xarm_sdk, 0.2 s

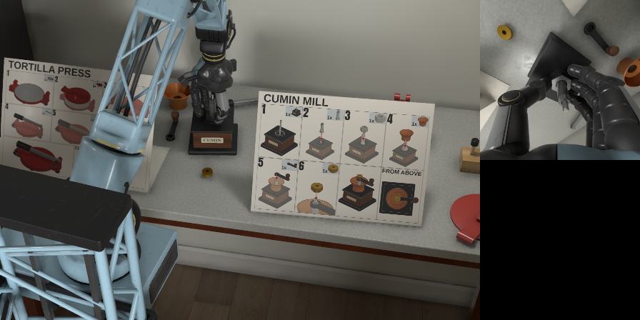R 698 -3 103, 5 5 -100, 67 74 7, 33, tips 0 -27 176, 30 22 177, 0 29 179, -30 22 177. Camera -782 -582 1237, 73 25 -63, 32 -95 0
arm.set_servo_cartesian([697.9, -3.3, 103.0, 176.0, 0.0, 137.8])
arm.set_gripper_position(184)
arm.move_thumb(0.0, -26.7, 176.1)
arm.move_index(30.3, 22.0, 177.4)
arm.move_middle(0.0, 29.5, 179.3)
arm.move_ring(-30.3, 22.0, 177.4)

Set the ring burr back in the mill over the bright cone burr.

arm.set_servo_cartesian([698.0, -3.2, 103.8, 176.0, 0.0, 138.2])
arm.set_gripper_position(190)
arm.move_thumb(0.0, -27.0, 175.5)
arm.move_index(30.3, 22.5, 176.9)
arm.move_middle(0.0, 29.9, 179.0)
arm.move_ring(-30.3, 22.5, 176.9)
